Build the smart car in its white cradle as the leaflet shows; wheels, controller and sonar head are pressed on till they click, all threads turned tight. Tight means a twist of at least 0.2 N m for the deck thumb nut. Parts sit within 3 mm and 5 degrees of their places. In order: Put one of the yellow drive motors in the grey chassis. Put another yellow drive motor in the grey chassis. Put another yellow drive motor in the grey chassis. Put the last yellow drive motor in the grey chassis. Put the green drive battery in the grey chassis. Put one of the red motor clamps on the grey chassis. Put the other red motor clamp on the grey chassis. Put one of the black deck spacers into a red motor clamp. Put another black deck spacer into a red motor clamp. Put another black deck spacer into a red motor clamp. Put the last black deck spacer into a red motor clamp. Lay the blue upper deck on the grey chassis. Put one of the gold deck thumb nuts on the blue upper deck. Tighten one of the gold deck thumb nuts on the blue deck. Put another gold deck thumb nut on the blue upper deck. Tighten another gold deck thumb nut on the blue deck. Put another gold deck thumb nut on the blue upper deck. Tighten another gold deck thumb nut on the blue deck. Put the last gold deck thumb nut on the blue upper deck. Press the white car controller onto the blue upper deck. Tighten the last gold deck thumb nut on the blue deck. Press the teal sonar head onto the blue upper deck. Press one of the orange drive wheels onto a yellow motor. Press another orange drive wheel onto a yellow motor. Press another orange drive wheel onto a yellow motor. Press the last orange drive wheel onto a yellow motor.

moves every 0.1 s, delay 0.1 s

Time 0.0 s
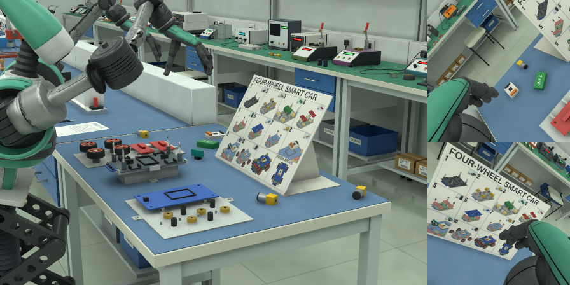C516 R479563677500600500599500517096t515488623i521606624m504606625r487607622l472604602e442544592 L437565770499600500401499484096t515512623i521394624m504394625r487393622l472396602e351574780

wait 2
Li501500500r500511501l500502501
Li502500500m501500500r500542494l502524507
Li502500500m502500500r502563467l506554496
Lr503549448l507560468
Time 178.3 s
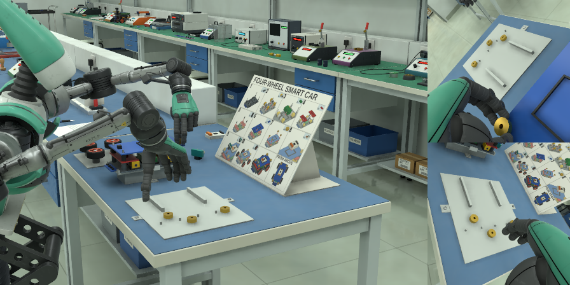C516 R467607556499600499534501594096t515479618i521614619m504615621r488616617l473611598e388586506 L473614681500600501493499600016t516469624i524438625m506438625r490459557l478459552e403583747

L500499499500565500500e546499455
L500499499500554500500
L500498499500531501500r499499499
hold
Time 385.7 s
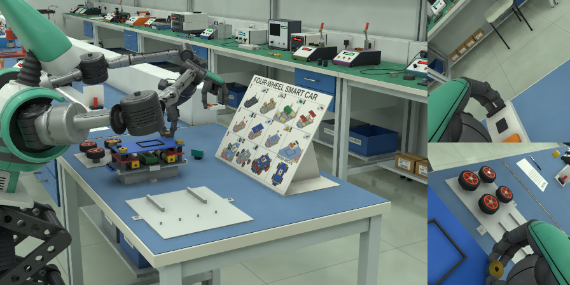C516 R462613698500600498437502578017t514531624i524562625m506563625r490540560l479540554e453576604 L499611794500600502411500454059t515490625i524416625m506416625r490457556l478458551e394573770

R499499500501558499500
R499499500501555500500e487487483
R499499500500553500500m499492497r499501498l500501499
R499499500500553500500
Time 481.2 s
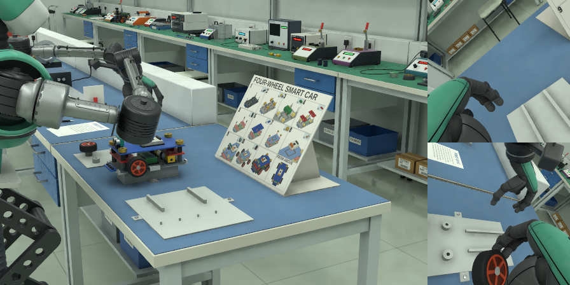C516 R436596704491599511517490598051t515512624i524578626m506579625r490542556l478541551e452579595 L439608759499600500410499456066t515494624i523412626m506413626r490460566l479461560e333556757

R545491446510517523500
R546499443511517522500
R544508444513517522500
R540516447515516520500
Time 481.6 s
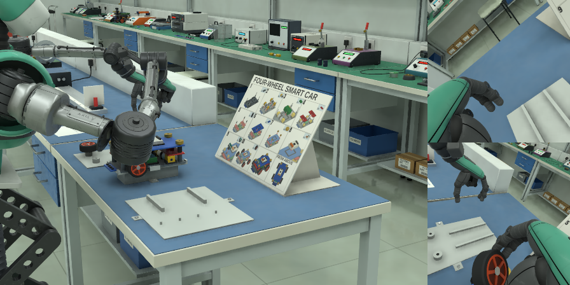C516 R452591684466589530543487589051t515512624i524578626m506579625r490542556l478541551e450584569 L439608759499600500410499456066t515494624i523412626m506413626r490460566l479461560e333556757

R536531453516516519500
R532544458517516517500e463509446
R529554462519516517500
R527557464519517516500
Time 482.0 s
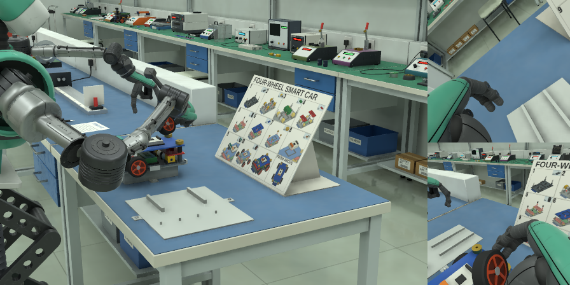C516 R466601665455568557566482573051t515512624i524578626m506579625r490542556l478541551e437589544 L439608759499600500410499456066t515494624i523412626m506413626r490460566l479461560e333556757

R524556468518516515500
R520551475516515514500
R509539490512511510500
R498525507507507506500t501522497r500501499
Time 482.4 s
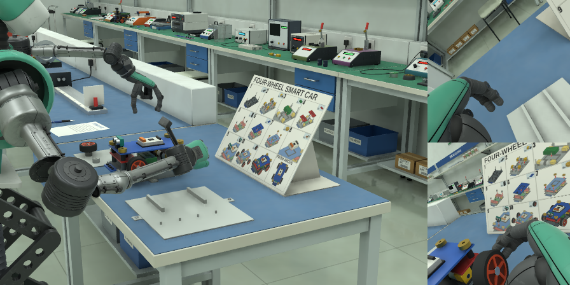C516 R476621653459541581584481552051t515512624i524578626m506579625r490542556l478541551e421601537 L439608759499600500410499456066t515494624i523412626m506413626r490460566l479461560e333556757

R490510521503503503500
R486503526
R487499523
R491499516
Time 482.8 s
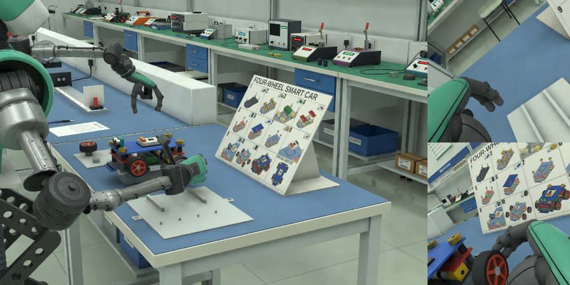C516 R474628658462534586588483545051t515512624i524578626m506579625r490543556l478541551e418608541 L439608759499600500410499456066t515494624i523412626m506413626r490460566l479461560e333556757

R496499508
hold
R499499500
hold
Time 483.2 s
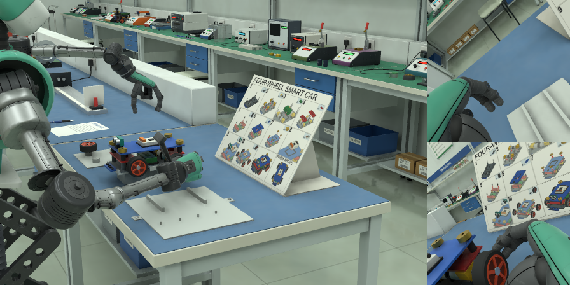C516 R471628663462534586588483545051t515512624i524578626m506578625r490543556l478541551e419608543 L439608759499600500410499456066t515494624i523412626m506413626r490460566l479461560e333556757

hold
R498500501501500500500 L496501497501504500500t500506500i500494500m500494500
R497499502502501501500 L490502494502510500500t500509500i500491500m500491500
R497499502 L481505489504518501500
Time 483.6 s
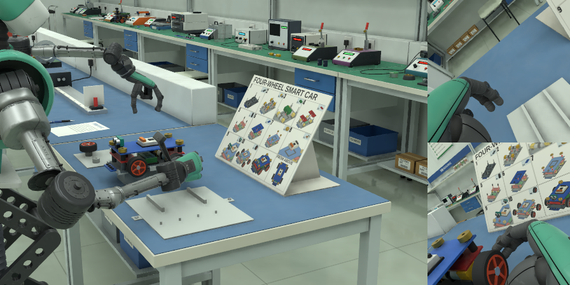C516 R471628663462533586588483545051t515512624i524578626m506578625r490543556l478541551e419608543 L439608759499600500410499457069t514495624i524411626m506411626r490460566l479461560e333556757

R497499503 L473507485506525501500
R497500503 L468509482507530501500
R497499504 L466509481507533501500
R497499505 L465510480507534500500
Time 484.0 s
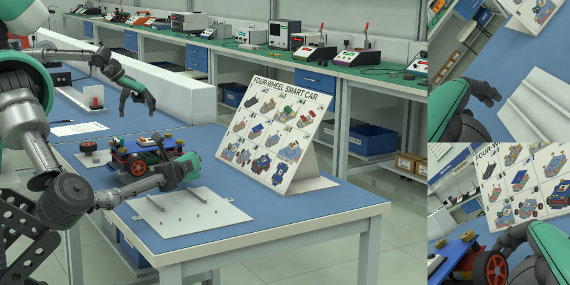C516 R470627664463532587588483544051t515512624i524578626m506578625r490543556l478541551e419609543 L430611754499600508401500488084t514503624i524404626m506404626r490460566l479461560e322558756

R497499506 L464510480506534499500
R498499505 L464510480506533498500
R498500504 L463510481506533498500
R498500502 L463510481506534497500
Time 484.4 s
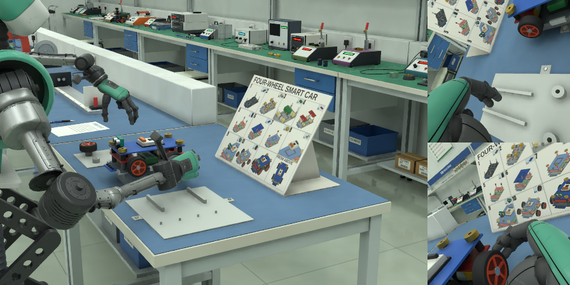C516 R469627666463532587588483544051t515512624i524578626m506578625r490543556l478541551e420609544 L416615746507598516406501534084t514503624i524404626m506404626r490460566l479461560e308561752

L463510482506534496500e470505485
L464510483505533495500e472506484
L465511484504532495500e476507484
L470513486503528496500e482505487
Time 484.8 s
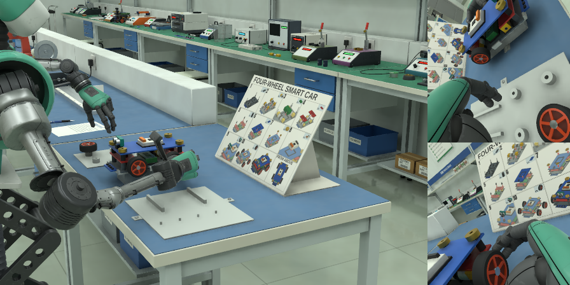C516 R469627667463532587588483544051t515512624i524578626m506578625r490543556l478541551e420609544 L402619739521596519431501572084t514503624i524404626m506404626r490460566l479461560e295562745

L477515489502522497500
L487514494501513499500
L494511498501506500500
L498506500
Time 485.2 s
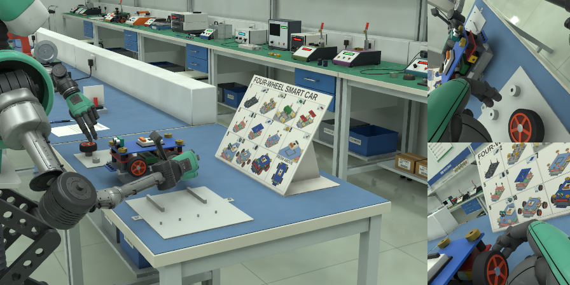C516 R469627667463532587588483544051t515512624i524578626m506579625r490543556l478541551e420609544 L392624734531594514456501590084t514503624i524404626m506404626r490460566l479461560e289564741

L499502500
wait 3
L500500500
hold
hold
Rt503536491i498481496m500483495r500500501 L500506500t501494500i500504500m500505500
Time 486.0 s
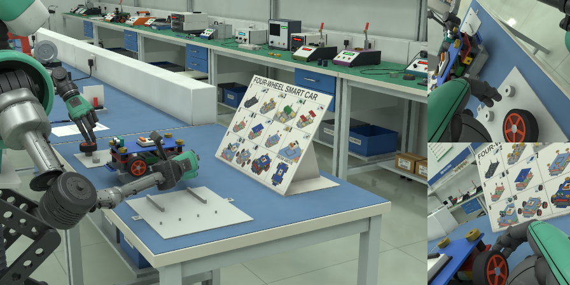C516 R469627667463532587588483544051t515512624i524578626m506578625r490543556l478541551e420609544 L392626734531594515457500591084t514503624i524404626m506404626r490460566l479461560e289564741

R500500501t505549483i497474493m500476492 L500512500t501488500i500510500m500511500
R498500504t506550482i497473493 L500515500t500488500i500510500m500512500
R497500507t506551481i497472492m499474491r499500499 L500514500t500488500i500510500m500512500
R495501508 L500511500t500490500i500510500m500505500
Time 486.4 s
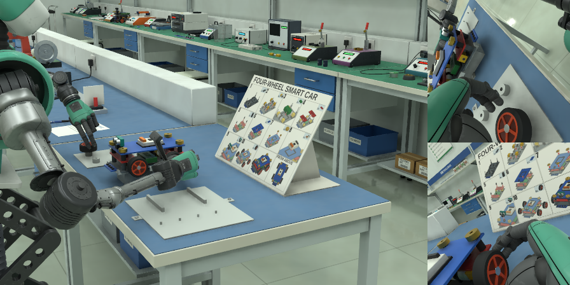C516 R469627667463532587588483543050t514513624i524578625m506578625r490543557l478541551e420609544 L392630734531594515457500591061t515491624i523414626m506416626r490460566l479461560e290563742

R494501510 L500507501t500502500i500504500m500505500
R493502511 Li500505500m500504500
R492502513 Lt502482498i500508499m500509498r500500499l500500499
R491503514e504500505 Lt503461492i499517497m500516495r500500497l500500497
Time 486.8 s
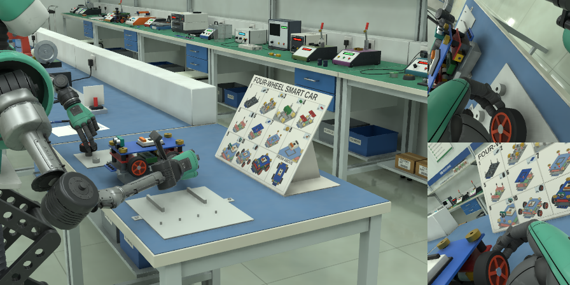C516 R469627668464532587589483543050t513512624i523577625m505577625r490543556l478541551e421609544 L392632734531594515458499591054t515491624i524422626m506422626r490460566l479461560e291563743

R491503514e504501505 L499501502t505448483i498523494m500522492l501500497
R490503515e503502506 Lt505453485i498521495m500520493r500500497
Re503503506 Lt505456487r500500497l501499497
R490504515 Lt505463491i498518496m499517495
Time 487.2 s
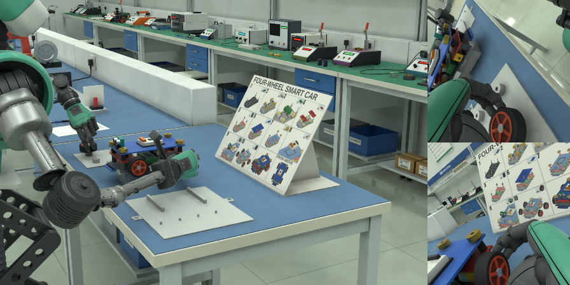C516 R469627668464532587589483543050t512512624i523576625m505577624r490543556l478541551e422608544 L392632734531594515458499591050t514488624i524423625m506423625r490460562l479461557e291563743

Lt504471495i498513498m499513497r500500497l500500498
R489504515 L499499502t503479497i498509499m500509498r500499497l500500498
L499497502t503484498i499507499m501506499l500500498
L499492502t502487499i499505499m501505499r500499498l500499498
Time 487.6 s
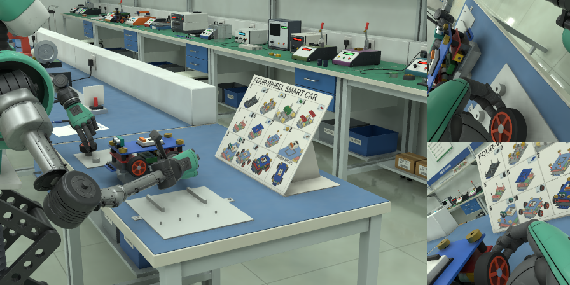C516 R469627668464532587589483543050t512511624i523576625m505576624r490543556l478541551e422608545 L392632734531594515457499591051t514489625i524422626m506423625r490460559l479460553e291563742

L499488503t502489499i499504499m500504499r500499498l500499498
L500485502498499501500t502484499i499507499m500506499
L502485501497497502500t502477497i499511499m500510498r500498499
L505487498495492506500t502467493i498516497m500515496l500499500
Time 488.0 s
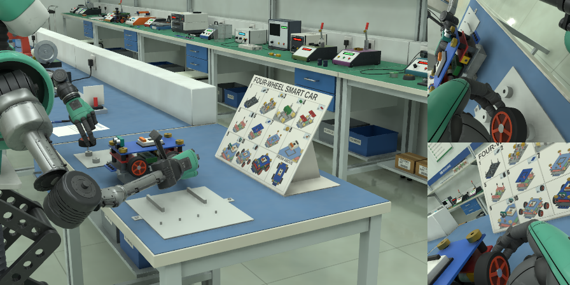C516 R469627668464532587589483543050t512511624i523576625m505576624r490543556l478541551e422608545 L392627733530594514457500590052t516489625i524422625m506423625r490459557l478459551e290563742

L508489495492486511500t502467493i498517497
L512490492489480516500t502468493
L515491491487476519500t502471494i498515497m500514496
L516491490487474520500t501474495i499513498m500513497
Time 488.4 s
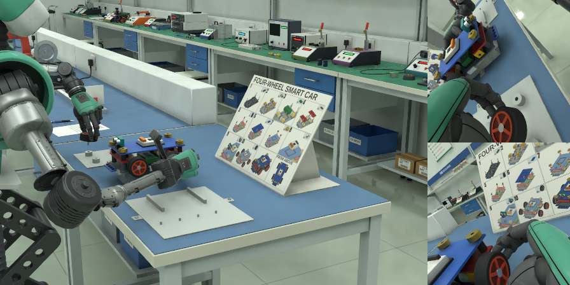C516 R469627668464532587589483543050t512511624i523576625m505576624r490543556l478541551e422608545 L396622729511599508439500579050t515488624i524422625m506423625r490457556l478458551e295562745

L515492490486473519500t501477496i499512498m500511497
L514492491484473517500t501479497i499510499m500510498l500500499
L514492491481473515500t501480498m500509498
L514493492479474513500t501481498
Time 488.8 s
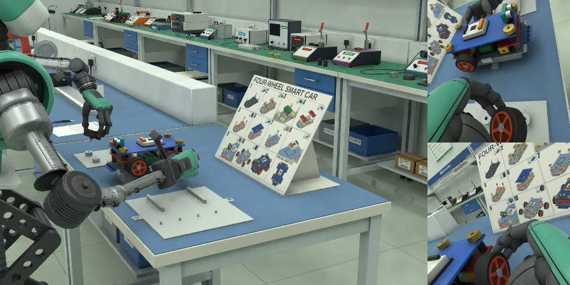C516 R469627668464532587589483543050t512511624i523576625m505576624r490543556l478541551e422608545 L401618723486598487415494552051t515488624i524422626m506423626r490457556l478458551e305561751

L513493492478474511500t501482498m500509498r499500499
L512493493477474509500t501481497
L511494493477473508500t501479497
L510495493477473506500t501478497i498511498m500510497
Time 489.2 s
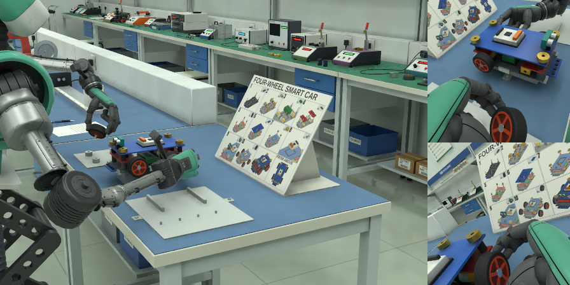C516 R469627668464532587589483543050t512511624i523576625m505576624r490543556l478541551e422608545 L407614717482586453403491520051t515489624i524422626m506423626r490457556l478458550e309561752

L508495492476474504500t501476496i498512498m500511497
L507495492475474500500i499513498m500512497
L507495492475474497500t502474496i499513498
L507496491476474496500e481503489
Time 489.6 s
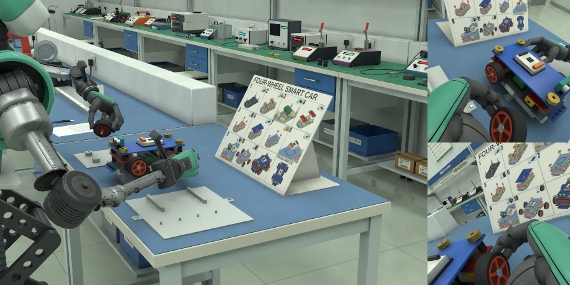C516 R469627668464532587589483543050t512511624i523575625m505576624r490543556l478541551e422608545 L411611711502565424402488487051t515488624i524422626m506423625r489457556l478458550e305561751

L506497490477475496500e483504491
Re504503505 L505502491480478497500e488505493
L504506493484483497500t502476496i498512498
L502508497490490498500
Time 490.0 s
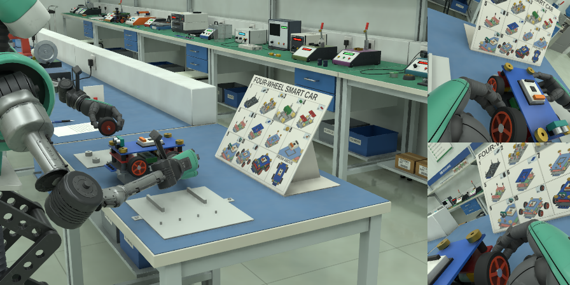C516 R469627668464532587589483543050t511511624i523576625m505576624r490543556l478541551e423608544 L415610706529543414409485462051t515488624i524422626m506423625r489457556l478458550e298563747

L500509501495495499500
L499506503
hold
L499502504
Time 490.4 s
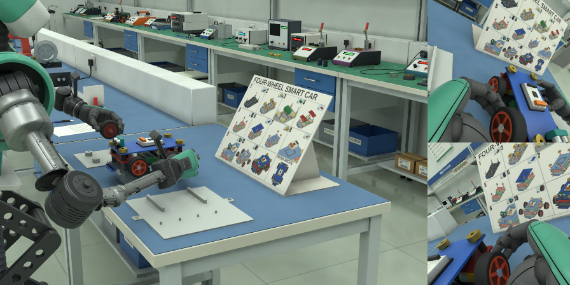C516 R469627668464532587589483543050t511511624i523576625m505576624r490543556l478541551e423608544 L416612704538535414413483454051t515488624i524422626m506423625r489457556l478458550e298564747

hold
L499501504499500500500
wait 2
R491504512
R493503509
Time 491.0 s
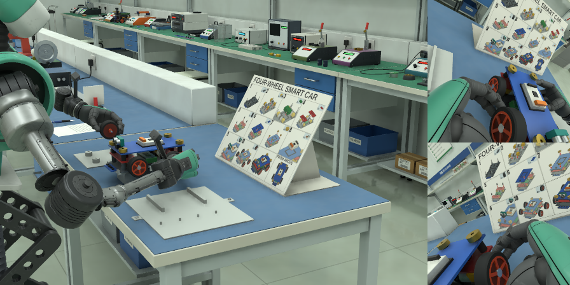C516 R469627668464532587589483543050t511511624i523576625m505576624r490543556l478541551e423608544 L416612704538535414413483455051t515488624i524422626m506423625r489457556l478458550e298564747

R495503504
R497502500
R499502498
R500501497
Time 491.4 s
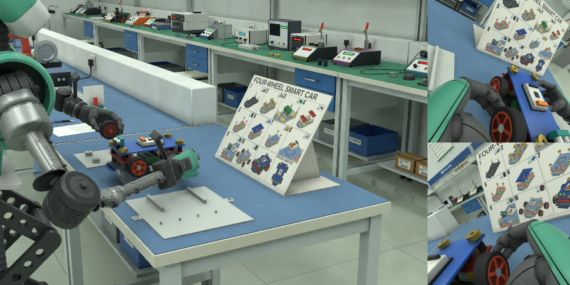C516 R469627668463532587588483544050t513512624i523576625m505577624r490543556l478541551e422608544 L416612706538534414413483454051t515488624i524422626m506423625r489457556l478458550e298564747

R500501497
R501501496
Rt505552481
hold
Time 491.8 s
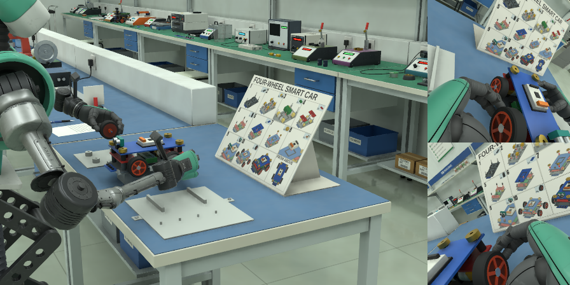C516 R469627667463532587588483544050t514512624i523576625m505577625r490543556l478541551e420609544 L416612706538534414413483454051t515488624i524422626m506423625r489457556l478458550e298564747

hold
R500501500t502528495i499486498m500487497 L507499505
R499501501t501500500i500499500m500499500 L514499511
Rt500499500i500501500m500501500 L523501519
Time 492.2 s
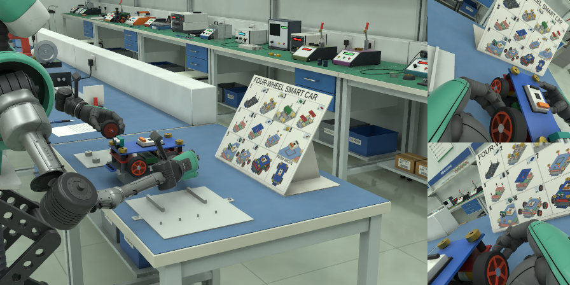C516 R469627667463532587588483544051t514512624i524577625m505577625r490543556l478541551e420609544 L417612707538534414413483455051t515488624i524422626m506423625r489457556l478458550e299564748

Rt500499500i499501500m500501500 L527504523500501500500
Rt500499500i499501500m500501500 L520506517
Rt500498500i500502500m500502500 L508506506
Rt501493500i500508500m500508500r500499504l500499502 L500507498
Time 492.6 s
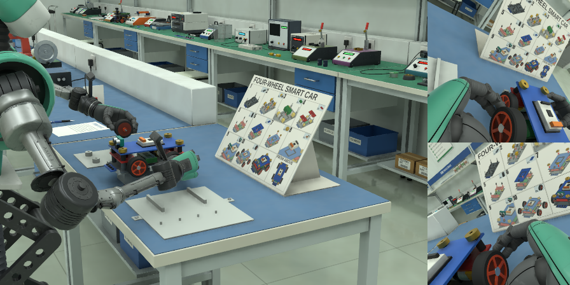C516 R469627667463532587588483544056t514509624i523580625m505580625r490543556l478541551e420609543 L426614714537534414412483456051t515488624i524422626m506423625r489457556l478458550e309564752

R500499500t501494500i500511500m500509500l501498505 L498506496
Rt501498500i500507500m501505500r501497504 L499506496
Rt500502500i500501500r500499505 L500506497
Ri500498500r500499505l500500502 L500507497
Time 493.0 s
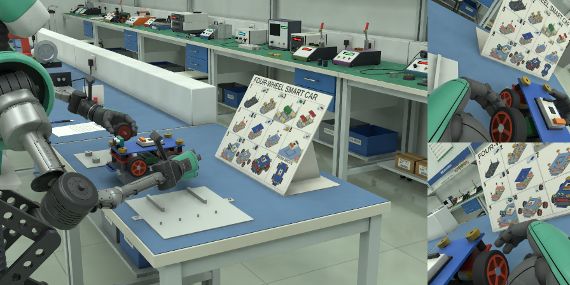C516 R469627667463532587588483544070t515504624i523589625m506588625r490540561l479539556e421609544 L425617712537535414412483455051t515488624i524422626m506423625r489457556l478458550e310564752

Rr500501503 L500507498e503501500
Rt500501500r500500502l500500502 L499507497e501504500
R500499499 L497509495e499508498
R501500498r500500501l500500502e501499499 L495512492e496512497
